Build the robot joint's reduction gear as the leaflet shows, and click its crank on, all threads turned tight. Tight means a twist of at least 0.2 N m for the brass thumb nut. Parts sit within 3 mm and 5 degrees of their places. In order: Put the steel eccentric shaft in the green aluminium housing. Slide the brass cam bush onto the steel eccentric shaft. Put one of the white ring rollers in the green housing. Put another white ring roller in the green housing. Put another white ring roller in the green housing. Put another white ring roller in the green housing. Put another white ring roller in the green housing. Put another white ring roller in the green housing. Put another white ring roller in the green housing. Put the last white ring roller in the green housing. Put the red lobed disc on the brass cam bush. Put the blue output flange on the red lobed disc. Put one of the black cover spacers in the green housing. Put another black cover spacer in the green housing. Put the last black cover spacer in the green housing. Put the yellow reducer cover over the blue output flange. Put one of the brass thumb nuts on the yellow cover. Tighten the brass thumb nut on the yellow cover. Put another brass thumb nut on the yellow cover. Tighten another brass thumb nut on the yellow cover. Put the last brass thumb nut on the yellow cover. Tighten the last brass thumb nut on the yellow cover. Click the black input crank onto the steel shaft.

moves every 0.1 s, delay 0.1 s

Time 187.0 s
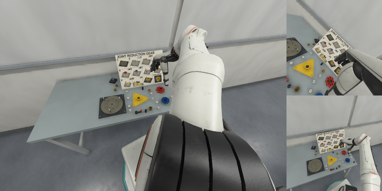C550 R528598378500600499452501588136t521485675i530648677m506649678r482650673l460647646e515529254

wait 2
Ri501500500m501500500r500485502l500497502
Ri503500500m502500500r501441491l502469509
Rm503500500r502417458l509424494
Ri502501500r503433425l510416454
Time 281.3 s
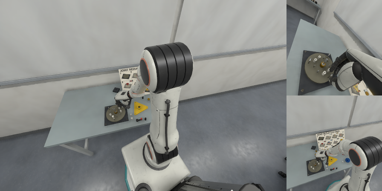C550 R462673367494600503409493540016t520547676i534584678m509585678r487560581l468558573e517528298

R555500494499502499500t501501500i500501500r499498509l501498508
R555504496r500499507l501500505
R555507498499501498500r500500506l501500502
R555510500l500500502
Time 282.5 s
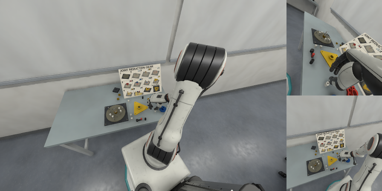C550 R526682368492600503411492545015t521548676i534585678m509585678r486557593l470556584e537532307

R512502499499500498500
hold
hold
hold
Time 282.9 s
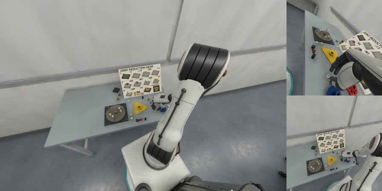C550 R531683368494600502411493545015t521548676i534585678m509585678r486557593l470556584e540533308

hold
hold
R498500500
hold
hold
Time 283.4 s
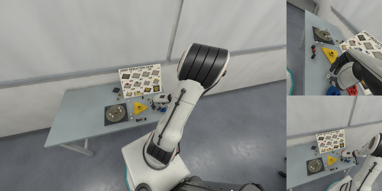C550 R531683368494600502411494545015t521548676i534585678m509585678r486557593l470556584e540533308

hold
R499506498t501497500i500503500m500503500
R498513497
R498515497
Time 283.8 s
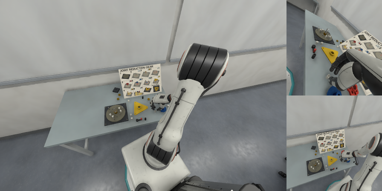C550 R531685368494600502411494545018t521547676i534586678m509586678r486557593l470556584e540534309

R499513498t500499500
R499510499
R500508499
hold
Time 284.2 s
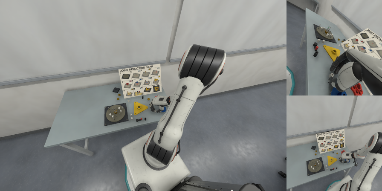C550 R530691367494600502411494545021t521545676i534588678m509588678r486557593l470556584e543536314

R500501500
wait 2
Rt500502500i500496500m500497500
Rt500504500i500494500m500495500
Rt500504500i500494500m500495500
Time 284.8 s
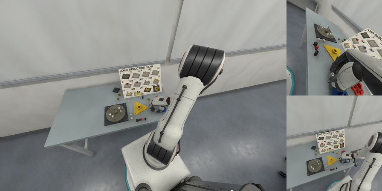C550 R530691367494600502411494545018t522546676i534585678m509586678r486557593l470556584e543537315

Rt500504500i500494499m500494499
Rt500504501i500494500m500494500
Rt500504500i499495500m500495500
Rt499500500i499495500m500499500
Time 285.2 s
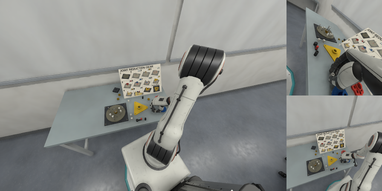C550 R530691367494600502411494545007t522551677i534579678m509579678r486557593l470556584e543537315

Rt500504499i499498499m500499499
Rt500508497i499498498m500498498r500500497l500500498
Rt501510497r500500496l501500496
R499498499t501508498i499497499m500497499r500500496
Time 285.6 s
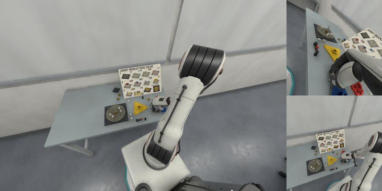C550 R530691367494600502411494545004t522552676i534577678m509578678r486557592l470556583e543537315

R496490500500497500500t500506499r500500496l501501496
R490482501500494500500i499495499r499500496l501501496
R477479502500490500500t500507498r499501496
R463479503500487500500r500501496l500501497
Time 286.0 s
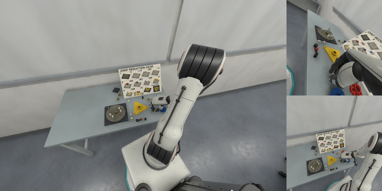C550 R527686367494600502408494540004t522552677i533577678m509578678r486557586l470557578e539534311

R454481504500487500500t500508497m500496498r500501496l500501497
R450482504500488501500t500509497i499495498r500501496l500501497
R448484504500488501500l500501497
R448486504500488502500r499502498
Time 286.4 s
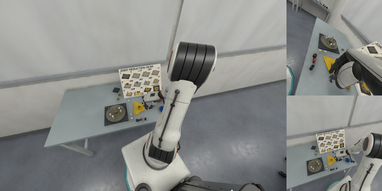C550 R510679369495600501403495523004t522553676i534577678m509578678r486558582l470558574e531532308

R448487504500488502500l500501499
R449489504500489502500r499502499
R448490503500489502500
R447492504500489503500
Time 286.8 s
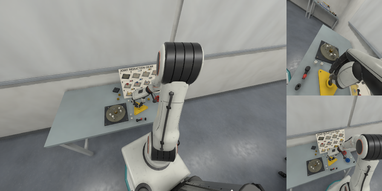C550 R488673371495600499400495505003t522553676i534577678m509578678r486560580l469559572e523531308

R447493505501489503500
R447495505501489502500
R447498504500488502500
R447502504500488502500
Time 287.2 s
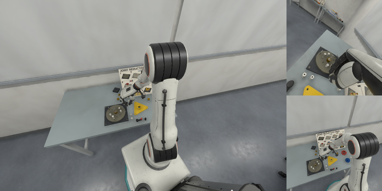C550 R462670373495600499401495486003t522553676i534577678m509578678r485560580l469559572e513534314

R450508504500487503500
R455513504500487503500
R467520503500488502500
R481523502500491502500
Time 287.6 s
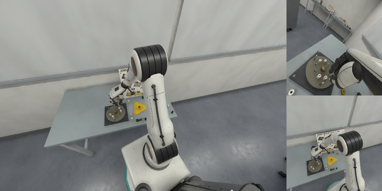C550 R444674374495600497405494469003t522553676i534577678m509578678r485560580l469559572e505540322

R492516500500495502500
R499505500
hold
hold
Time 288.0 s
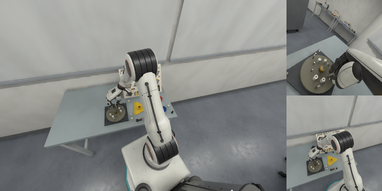C550 R438680374494600496408493460003t522553676i534577678m509578678r485560580l469559572e501545328

hold
hold
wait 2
R502499500
hold
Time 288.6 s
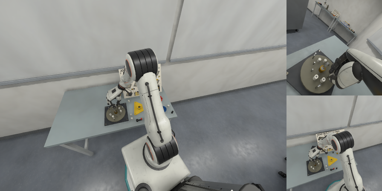C550 R438680374493600497408493461003t522553676i534577678m509578678r485560580l469559572e501545328

hold
hold
R500501498
R500503498
R500505498
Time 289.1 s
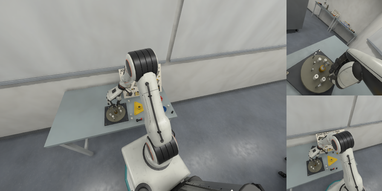C550 R438680374493600497408493461003t522553676i534577678m509578678r485560580l469559572e501545328

R500505499
R501503499
hold
hold
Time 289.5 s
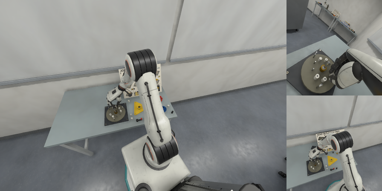C550 R438683374493600496408493461003t522553676i534577678m509578678r485560580l469559572e500546329

hold
R501507500
R501513500
R501510500
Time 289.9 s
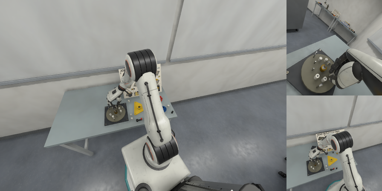C550 R438684374493600497408493461003t522553676i534577678m509578678r485560580l469559572e500547330

hold
hold
Rt500506498i499496498
Rt500502499i500499499m500499499
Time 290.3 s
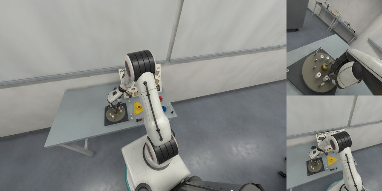C550 R438687374493600496408493461003t522553676i534577678m509578678r485560580l469559572e499548331

Rt500499500i500501500m500501500
Rt500499500i500501500m500501500
Rt500498500i500502500m500502500
Rt500497500i500502500m500502500
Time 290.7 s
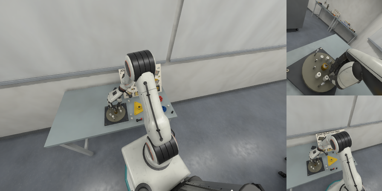C550 R438687374493600496408493461006t522552676i534579678m509579678r485560580l469559572e499548331

Rt500494500i500507500m500506500r500499502l500499502
Ri500509500m500507500r500498506l500500504
Ri499506500r500499505l500499505
Ri499502500r500498509l501497508
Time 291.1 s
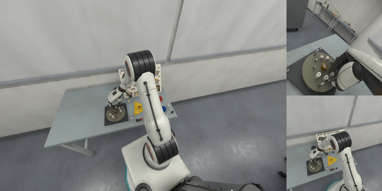C550 R438687374493600497408493461020t522546676i534588678m509586678r486559584l468559576e499548331

R501497499i500499500
R501488499500499500500r500499506l501498504
R504479502500497500500l501500502
R514478513500493500500r500500502l501500502
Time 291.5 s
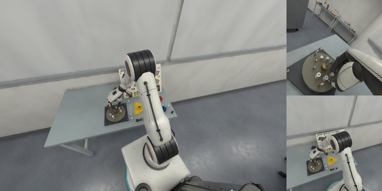C550 R438685374494600496409493460021t522546676i534588678m509588678r486557592l469555583e500547330

R526484524500490500500
R533493531500489500500
R537500533500489499500
R536505533500489499500
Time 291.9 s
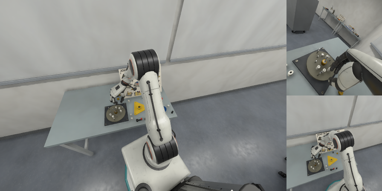C550 R447678383493600496415492449021t522546676i534588678m509588678r486557594l470555584e504548333

R533508530500489499500
R528510525500489498500
R521511518500491498500
R512508509500495499500
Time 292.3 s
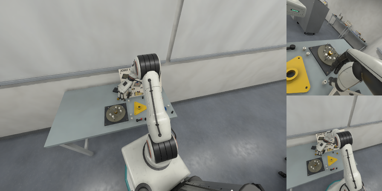C550 R461681396494600495424492435021t522546676i534588678m509588678r486557594l470555584e507558343

R504503503501498499500
hold
hold
hold
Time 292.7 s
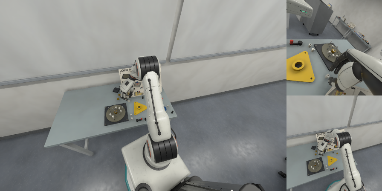C550 R464683399496600495427494432021t522546676i534588678m509588678r486557594l470555584e507561346

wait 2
R500499498
hold
R500499499
hold
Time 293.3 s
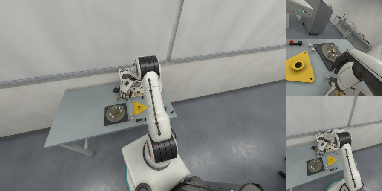C550 R464683398496600495427494432021t522546676i534588678m509588678r486557594l470555584e507560346

hold
R501506498
R502513496
R502515495
R502512496500499501500
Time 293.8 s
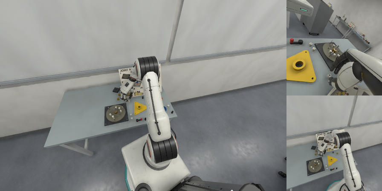C550 R464687397496600495427494432021t522546676i534588678m509588678r486557594l470555584e507561346

R502510497
R501508499
R500504500
hold
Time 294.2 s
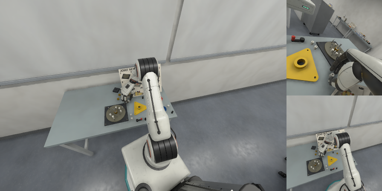C550 R464691397495600495428493431021t522546676i534588678m509588678r486557594l470555584e506564348

R500499499
hold
Rt500502500i500497500m500497500
Rt500504500i500494500m500495500
Rm500495500
Rt499504500i500494500m500495500
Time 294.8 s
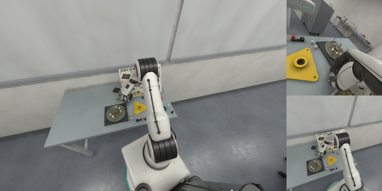C550 R464691397495600495428493431014t522548676i534583678m509584678r486557594l470555584e506564348

Rt499503500i500494500m500495500
Rt500503500i500494500m500495500
Rt500504500i500494499m500495500
Rt500501499i499498499m500499499
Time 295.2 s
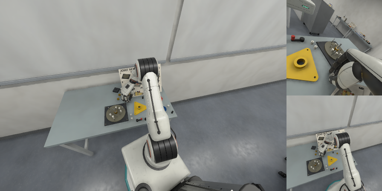C550 R464691397495600495428493431006t521551677i534577679m509578678r486557594l470555584e506564348

Rt501505499i499498499m500499499r500500498l500500499
Rt501509497i499497499m500497498r500500496l501500496
R500498499t501510497i499495498r500500496l501501496
R498492497500499500500t501510497i498494498m499495498r500500496l501501496
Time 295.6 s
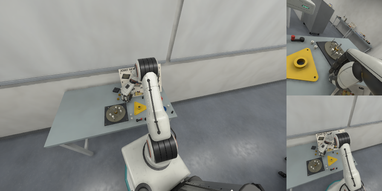C550 R464691397495600495428493431004t521552676i534577678m509578678r486557592l470555583e506564348

R495486495500497500500r500500496l501501496
R485484488500494500500r500501496
R476486481499492500500i499494498r500501496l500501497
R468487476499492500500r500501496l500501497
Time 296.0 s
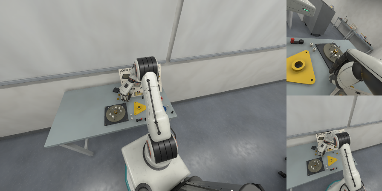C550 R460686393495600495432493427003t521553676i533577678m508577678r486557586l470557577e503560345

R466488474500492500500
R465489473500491501500r500501497l500501497
R465490473499492501500
R466492474499492501500r499502498l500501498
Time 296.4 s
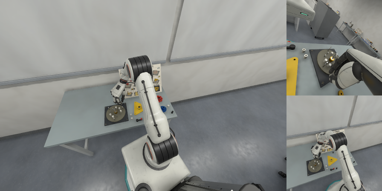C550 R445681382496600494442493419003t521553676i534576678m508577678r486558582l469558573e495557339

R468495475499492501500
R474499479499492501500
R481502485499492501500r500502499
R489502492
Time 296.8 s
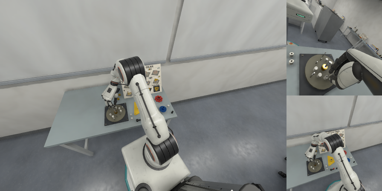C550 R432680372497600493453493412003t521553676i534576678m508577678r485560580l469559572e488558336

hold
hold
hold
hold
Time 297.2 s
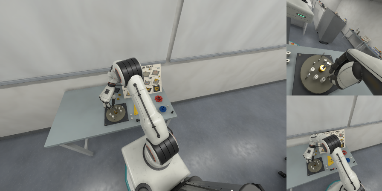C550 R430680371497600493455492411003t521553676i534576678m508577678r486561580l469559572e487559336

hold
hold
R502499500
hold
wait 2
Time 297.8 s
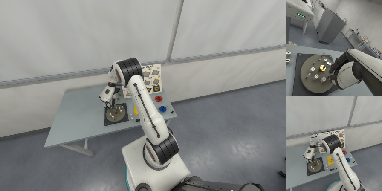C550 R430680371496600492455492411003t521553676i534576678m508577678r486561580l469559572e487559336

R500500498500499500500
R500502497
R501505498
R501506499
hold
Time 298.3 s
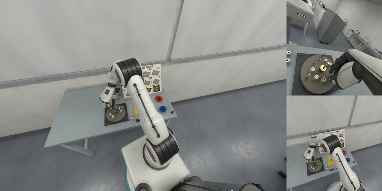C550 R430682371496600492456492411003t521553676i534576678m508577678r486561580l469559572e487559336

Rt500509497
hold
hold
R501507500
